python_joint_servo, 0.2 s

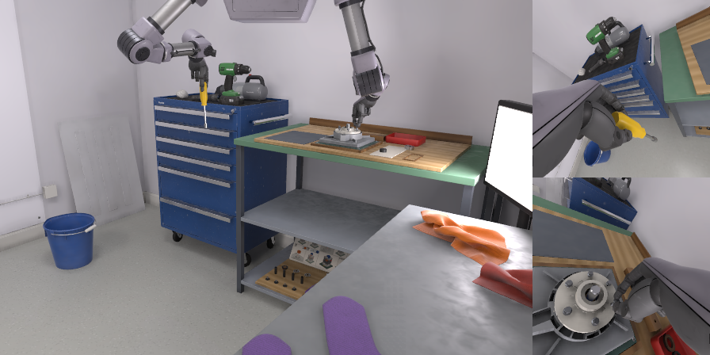R joints -5 18 101 37 -61 -25, 442 -307 945, 0 7 -100, 90 43 3, 0, tips 15 38 124, 21 55 125, 5 45 65, -12 43 57, -28 39 52. L joints -36 40 139 7 -67 44, 321 361 1088, 0 0 -100, -98 -17 0, 20, tips 15 -28 124, 22 -63 125, 5 -62 125, -12 -43 56, -28 -40 50. Torso joints 663. Base. Camera -1446 -301 1243, 94 20 -29, 21 -98 1
right.servo_j([-0.095, 0.316, 1.764, 0.646, -1.060, -0.436])
right.gripper.move(0.000)
right.move_thumb(0.015, 0.038, 0.124)
right.move_index(0.021, 0.055, 0.125)
right.move_middle(0.005, 0.045, 0.065)
right.move_ring(-0.012, 0.043, 0.057)
right.move_little(-0.028, 0.039, 0.052)
left.servo_j([-0.621, 0.704, 2.431, 0.128, -1.171, 0.760])
left.gripper.move(0.020)
left.move_thumb(0.015, -0.028, 0.124)
left.move_index(0.022, -0.063, 0.125)
left.move_middle(0.005, -0.062, 0.125)
left.move_ring(-0.012, -0.043, 0.056)
left.move_little(-0.028, -0.040, 0.050)
torso.move(0.663)
base.move(0.000, 0.000, 0.000)

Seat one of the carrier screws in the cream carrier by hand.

right.servo_j([-0.097, 0.314, 1.763, 0.646, -1.057, -0.438])
right.move_thumb(0.017, 0.044, 0.122)
right.move_index(0.021, 0.049, 0.122)
right.move_little(-0.027, 0.039, 0.053)
left.servo_j([-0.622, 0.709, 2.432, 0.129, -1.170, 0.764])
left.gripper.move(0.006)
left.move_thumb(0.020, -0.066, 0.107)
left.move_index(0.020, -0.041, 0.116)
left.move_middle(0.005, -0.046, 0.117)
